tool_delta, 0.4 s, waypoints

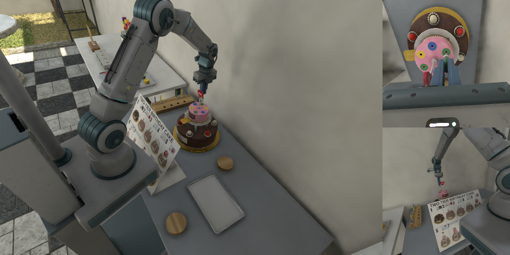R 95 593 872, 0 100 1, 85 -1 53, 6. Base. Camera 882, 4 70 71, 100 -6 0

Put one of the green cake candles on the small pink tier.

R498500506500499499500 B500500500
